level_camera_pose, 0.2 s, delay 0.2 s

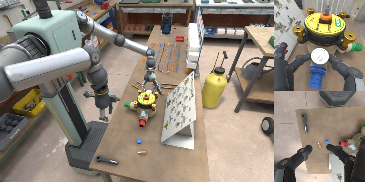R -165 568 487, 1 100 0, 21 0 98, 32, tips 0 -26 145, 23 98 133, 0 24 147, -23 103 129. L 54 746 851, -11 51 -86, -99 1 13, 35, tips 0 28 145, 23 -79 145, 0 -24 145, -23 -84 143. Base. Camera 857, -3 65 76, 100 5 0
R459642372501600500521500598032t500500500i500500500m500500500r500500500 L513686463489551414401501513035t500500500i500500500m500500500r500500500 B500500500

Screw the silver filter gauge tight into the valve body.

Ri500505495r500499500 L513686463488550414401501514035t500501500m500500501
